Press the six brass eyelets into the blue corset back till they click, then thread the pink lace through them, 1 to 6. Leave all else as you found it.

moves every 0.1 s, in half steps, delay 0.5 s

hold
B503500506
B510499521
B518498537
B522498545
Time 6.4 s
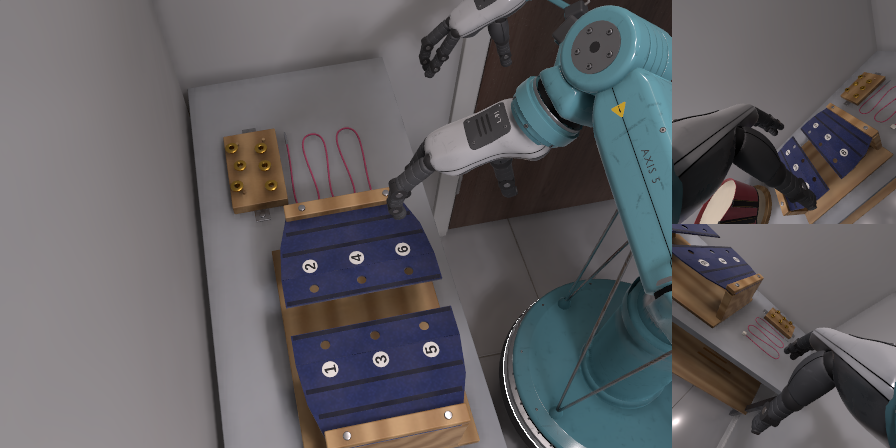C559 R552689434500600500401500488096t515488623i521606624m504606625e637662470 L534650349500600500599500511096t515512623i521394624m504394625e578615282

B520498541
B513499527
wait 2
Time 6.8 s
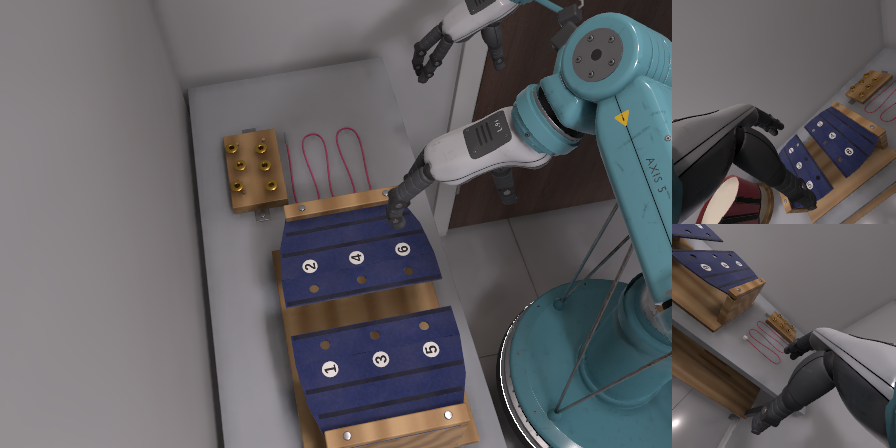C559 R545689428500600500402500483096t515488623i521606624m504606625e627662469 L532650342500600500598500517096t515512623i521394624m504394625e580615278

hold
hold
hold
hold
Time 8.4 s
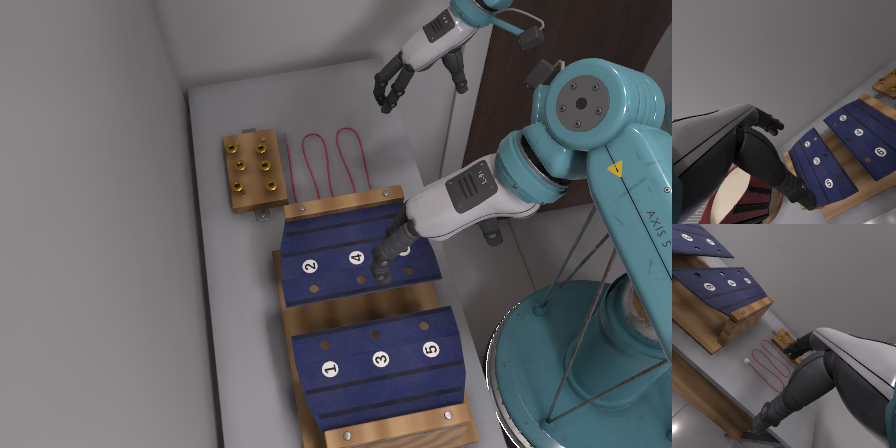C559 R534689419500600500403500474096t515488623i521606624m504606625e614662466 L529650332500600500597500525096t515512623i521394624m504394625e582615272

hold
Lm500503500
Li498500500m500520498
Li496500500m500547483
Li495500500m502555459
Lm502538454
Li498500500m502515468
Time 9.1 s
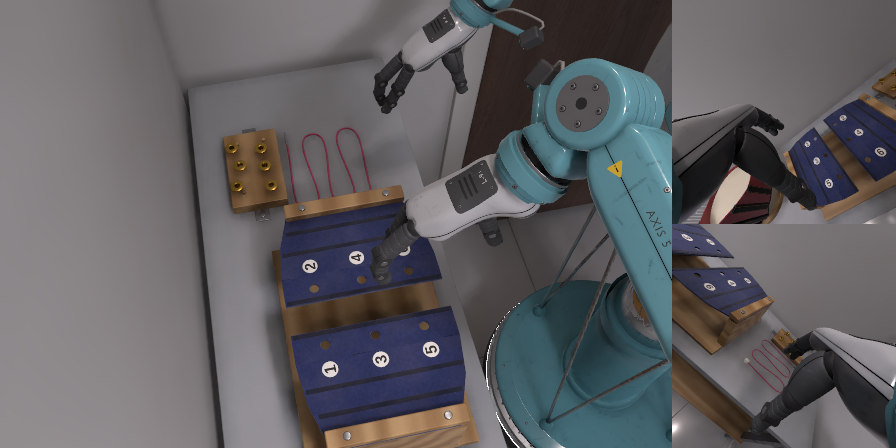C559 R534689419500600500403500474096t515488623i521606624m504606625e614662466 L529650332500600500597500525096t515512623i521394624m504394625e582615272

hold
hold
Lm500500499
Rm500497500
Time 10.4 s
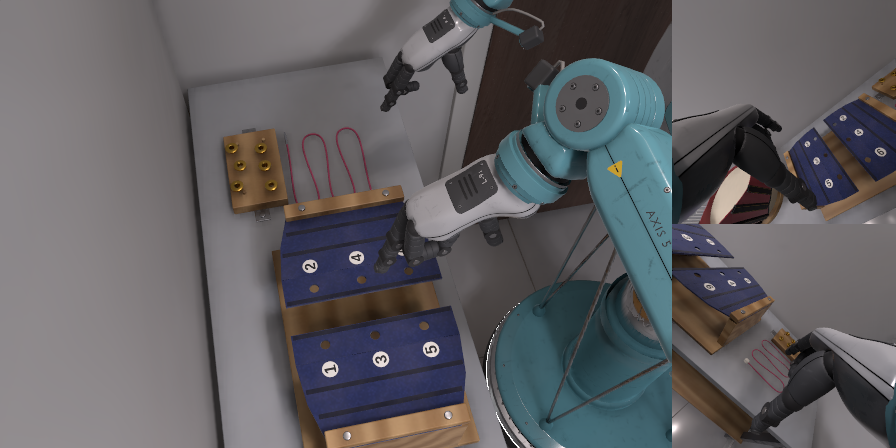C559 R534689419500600500403500474073t515488623i516605624m506547588e614662466 L529650332500600500597500525072t515512623i516394624m506456575e582615272

Rt500511501i500489501 L507532540516516493500t500488501i500511501
Rt500514500i499486497 L510544558524524489500t500486500i500515498
Rt500513495i500486491 L514546564528526489500t500489498i500512496
Rt500512489i500486484 L516544565530524491500t500491493i500510489
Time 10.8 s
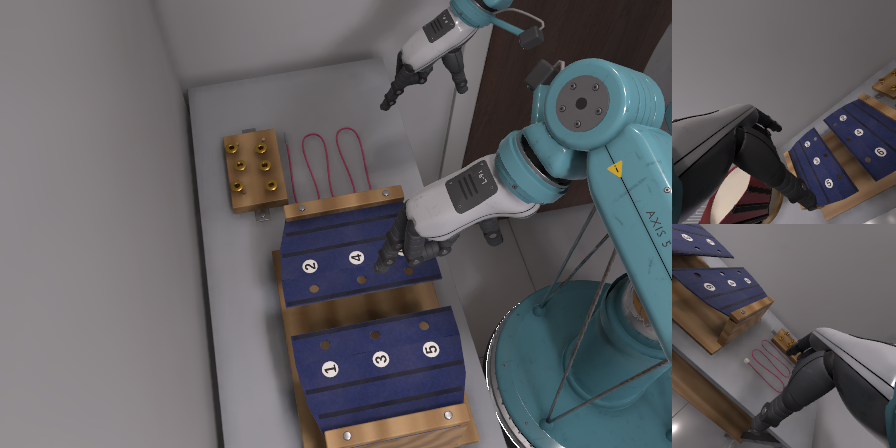C559 R534689419500600500403500474071t515488623i516605624m506543575e614662466 L529650332500600500597500525071t515512623i516395624m506456575e582615272

Rt500512484i501489486 L518540565530522493500t500489486i500511484
Rt500510487i501490492 L520534563532522493500t500490485i500510487
Rt501512492i501491497 L520528563532522493500t501490489i501510494
Rt500503498i500499499 L520524559534518495500t501488495i501510499e516534505
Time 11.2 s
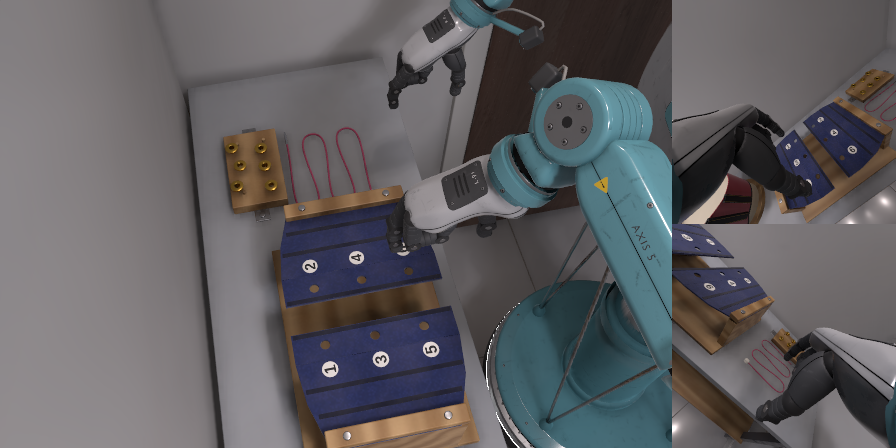C559 R534689419500600500403500474047t515504623i515587621m506543574e614662466 L531658343507599514599491510048t516497624i516412623m506456575e583621273

Rt500500499i500499500 L522522559534516497500t501490498i501505500
Rt500502500i500498501 L522518557534514497500t500497499i500504500
L522512557536514497500i500502500
Ri500498500 L520508555538512499500t500501500
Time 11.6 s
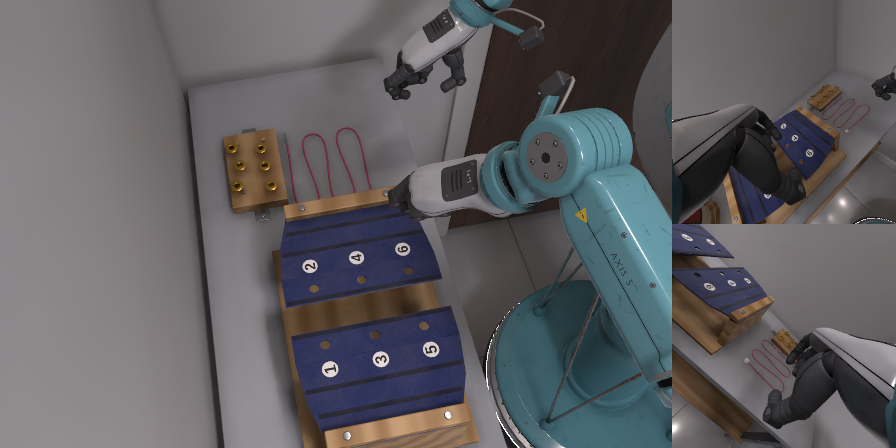C559 R534689419500600500403500474025t516518607i517572608m506543574e614662466 L535665357517593533599485492028t516484608i516425608m506456575e586630275

Rt500502499i500499499 L520504551538510499500t500497500
Rt501505498i501494497m500500498 L518502547538506501500t500499500i500502499m500500499
Rt501502500i500499500m500501500 L516498543538504501500i500500499
Rt501500501i500502501 L513494540538502501500t501499500i500499500
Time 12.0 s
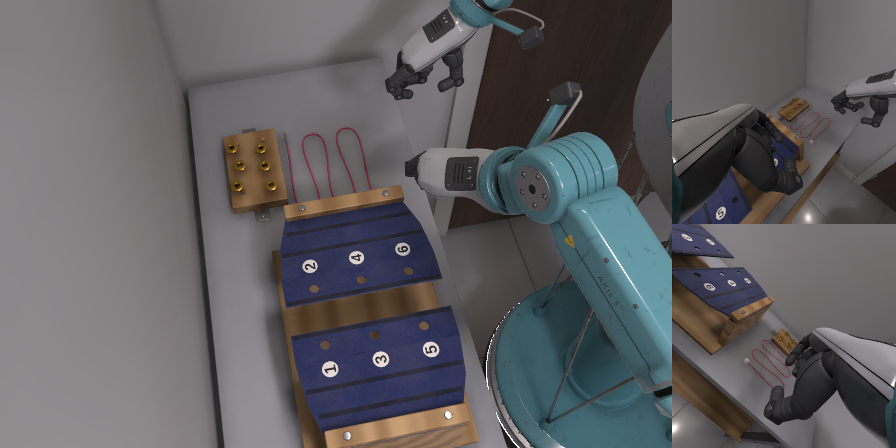C559 R534689419500600500403500474021t516521607i517570608m506543574e614662466 L540668370524582552596486477017t517476606i517432608m506456575e590637277

Rt500499501i499503501m500500501 L509492536538500503500i500499500
Ri500501500 L507492530538496503500m500500501
L505490524538492503500
L503490518536490503500
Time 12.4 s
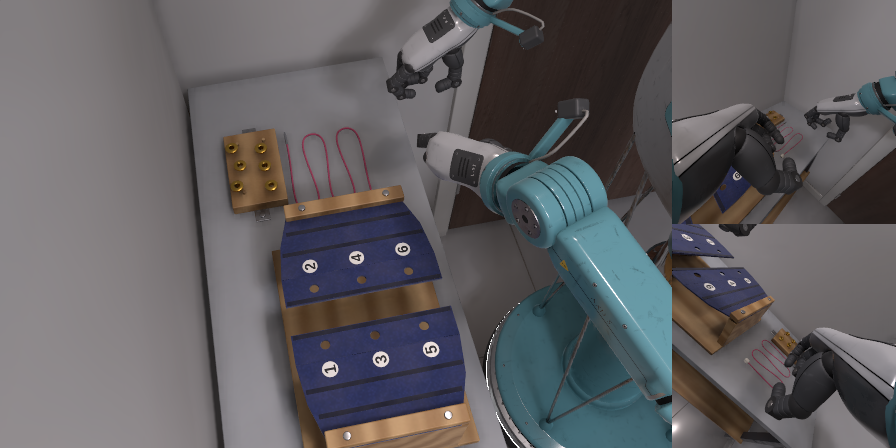C559 R534689419500600500403500474015t517525605i517567606m506543573e614662466 L544668380527567569595492470015t517475606i517433608m506456574e594643279

L498490512534488503500e522522505
L496490508534486503500e520516503
L494492502534484505500
L494494498532480505500e492486486
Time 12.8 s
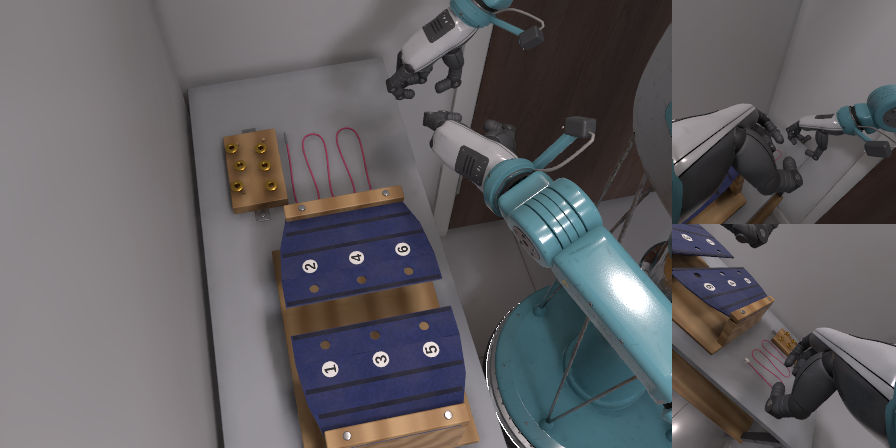C559 R534689419500600500403500474017t517524607i517569607m506544574e614662466 L545665388525544586596503471015t518474607i517432607m506457574e601652282

L490498490530478503500
L487500482526476501500
L489500480526476503500
L491506478524474501500
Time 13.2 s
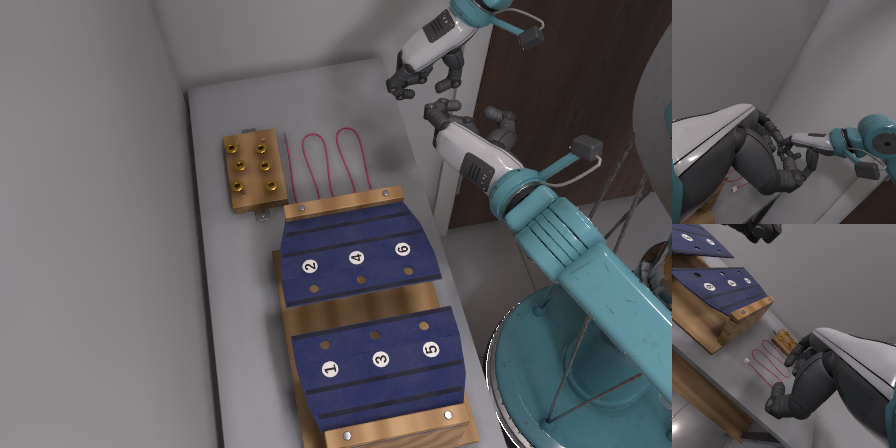C559 R534689419500600500403500474017t517524607i517569607m506544574e614662466 L544662390515522596598512482015t518474607i517432607m506457575e605656283

L491508476522474501500
L491512470520472501500e530526513
L491514466520470501500
L493518464518470499500
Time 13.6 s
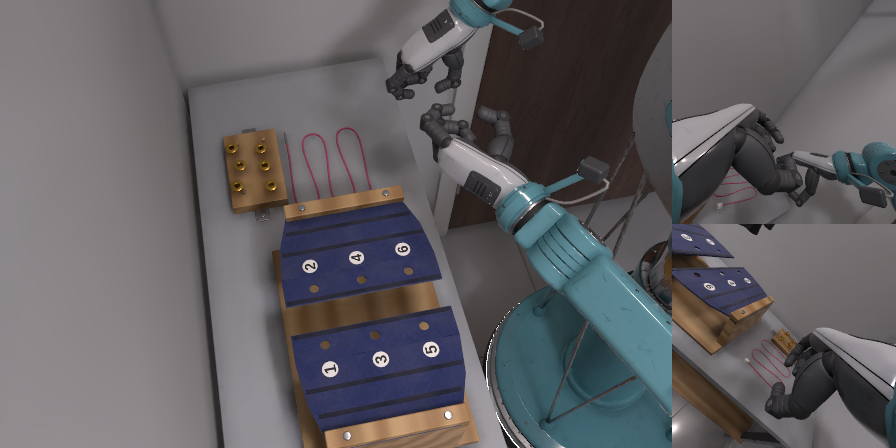C559 R534689419500600500403500474017t517524607i517569607m506544574e614662466 L541661388498502600599515501015t518474607i517432607m506457575e604654281

L497518464514470500500
L499522462512470498500
R500500498 L501526460512468498500
R489488470500498500500 L503528458510468498500
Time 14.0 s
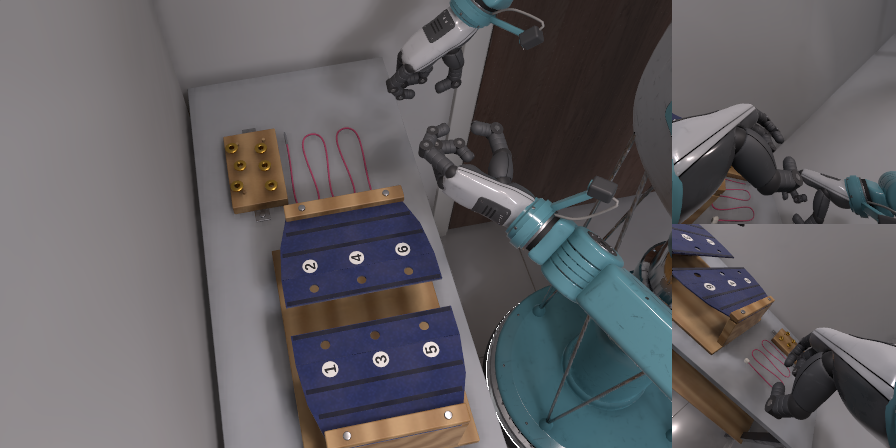C559 R534689419500600500403500474017t517524607i517569607m506544574e614662466 L539663381479487597596514523015t518474607i517432607m506457575e611660284

R476472431 L506530456508468496500
R467460405500496500500 L508534454506466496500
R464458399500494500500 L512536452506466496500e537516517
R464456399 L516534455504468494500e535514515
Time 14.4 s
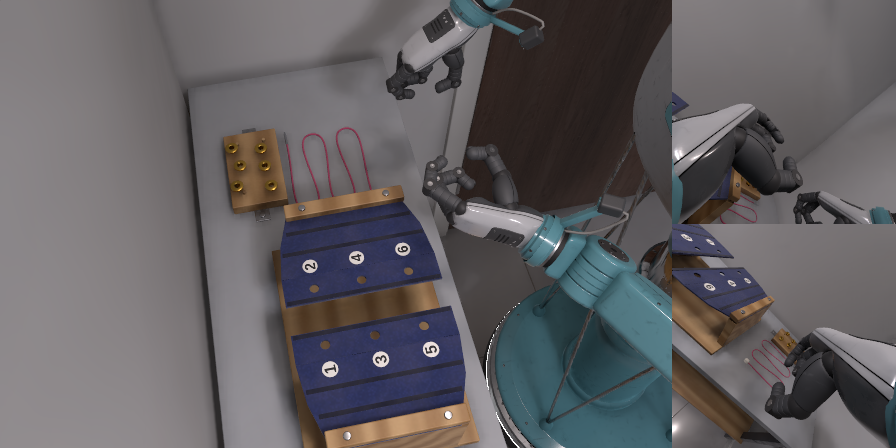C559 R534689419500600500403500474017t517524607i517569607m506544574e614662466 L537666374461480590590511542015t518474607i517432607m506457575e617664286

R464456399500496500500 L519534457502468494500e535512517
R464456397500494500500 L520536455502468494500
R464458397 L522536455502468494500
R466458397498496500500e425472425 L526536455500470492500
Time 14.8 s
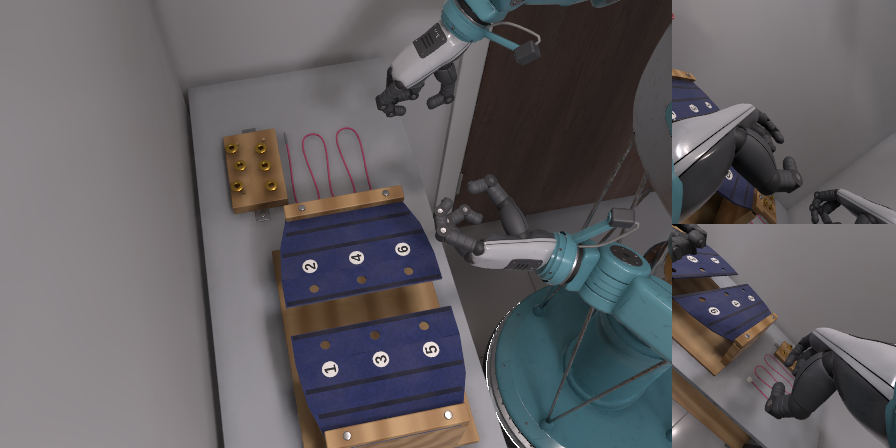C559 R528682402500600500404500472017t517524607i517569607m506544574e598666454 L538674363438477575576505565015t518474607i517432607m506457575e628669290

R466458399498494502500e416454447 L531536457498470490500
R464458401500494502500e411440459 L534538455498468490500
R464458401500496500500e412430457 L538538457496468490500
R473466419498496500500e433438466 L535532463496472492500
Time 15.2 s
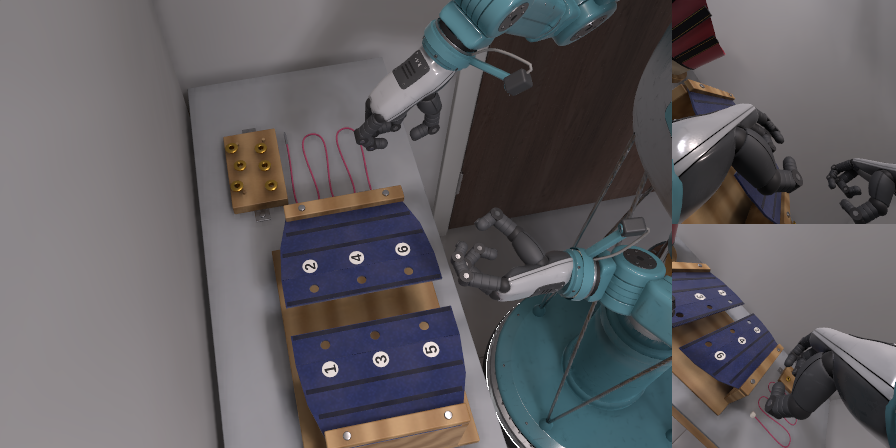C559 R520673381500600500405501469017t517524607i517569607m506544574e582665435 L542681353422479558560501580015t518474607i517432607m506457575e635671294

R482478449e457454483 L529524473498480494500
R491490476e478476495 L517514485498488496500
L508506494
hold
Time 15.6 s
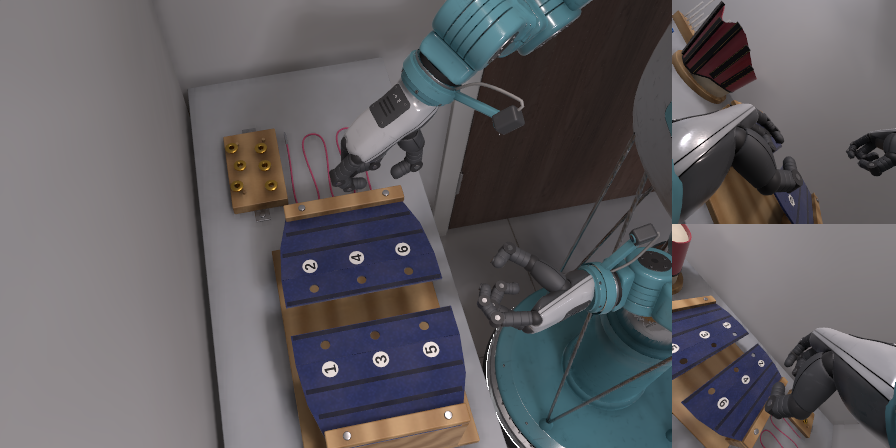C559 R513665360500600501406500466017t517524607i517569607m506544574e563653424 L549689343409486540541500591015t518474607i517432607m506457575e643672297

R500500500
hold
R500502500
R500512500e506518494 L498512500e517512517
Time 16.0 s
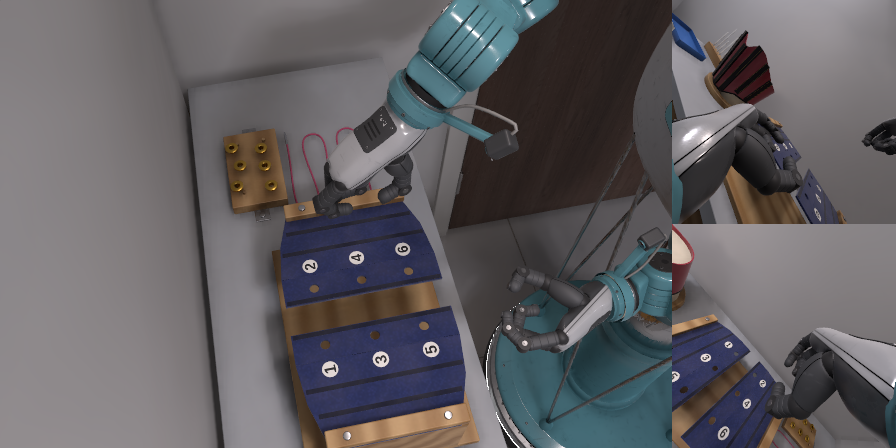C559 R511662353500600500406500465017t517524607i517569607m506544574e557647421 L552693338406490531531500595015t518474607i517432607m506457575e647673299

R500528500e510540488 L498528500e531528531
R500544500e510558486 L502544500e533540535
R498554500e512564488 L500552500e525544533
R498554500e508562488 L500552500e519542527
R500548500e506558488 L500546500e515542521
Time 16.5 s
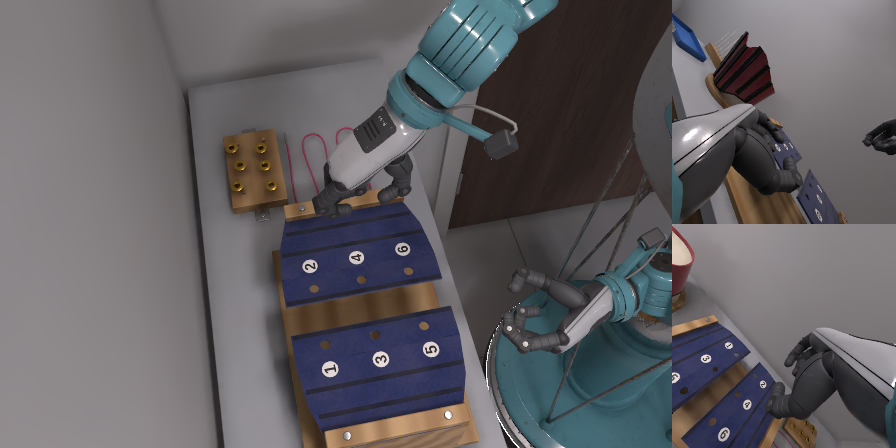C559 R511663352500600500407500465017t517524607i517569607m506544574e558648421 L552694338406489531531500595015t518474607i517432607m506457575e648673300

R500544500e504554490 L500544500e513540518
R500542500e502552490 L500542500e511540518
R500542500e502552488 L500542500e511538518
R502540500e504554486 L500540500e513538518
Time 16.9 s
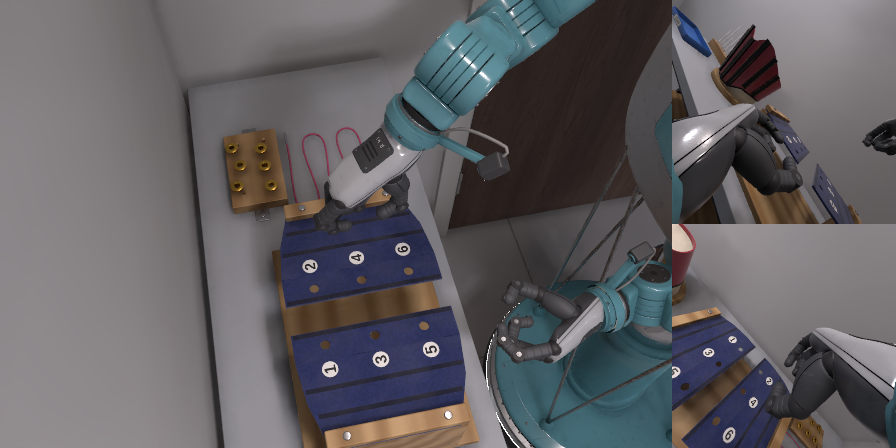C559 R510672353500600500407500464017t517524607i517569607m506544574e560658419 L552703338406490531531500595015t518474607i517432607m506457575e653680305

R502532500e501552482 L500534500e515538517
R500520500e499542480 L500520500e517528519
R500506500e502520486 L500506500e513512516
R500498500
